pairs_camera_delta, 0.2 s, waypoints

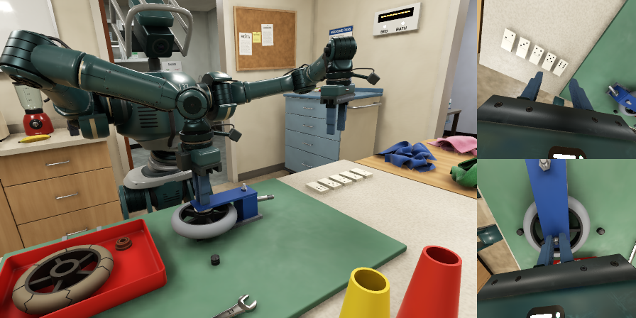R -80 86 589, 4 95 32, 58 24 -78, 12. L 278 -88 751, 5 95 31, -70 25 -66, 53. Base. Camera 360, -5 -95 -31

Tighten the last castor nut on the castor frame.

R: position x=+1 y=+0 z=+1 rotation rx=-0.1 ry=+0.0 rz=+0.0 grip=-5 | L: position x=+0 y=+0 z=+0 | base forward=+0 left=+0 turn_left=+0.0
